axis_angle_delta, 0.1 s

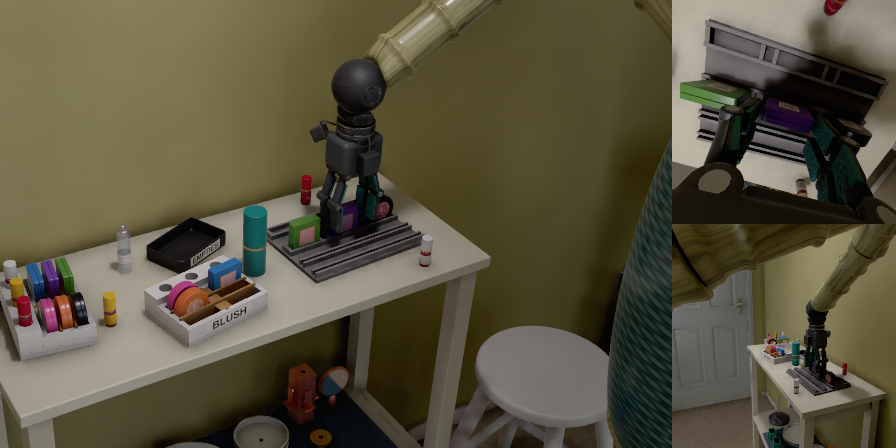R 702 -175 61, 0 0 -100, -38 -93 0, 63. Base. Camera -5 1143 953, 41 -75 -52, -85 -52 6

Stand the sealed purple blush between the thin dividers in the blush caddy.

position: 0.0 0.0 -0.2; rotation: 0.43 -0.89 -0.14 0.1
base: 0.0 0.0 0.0
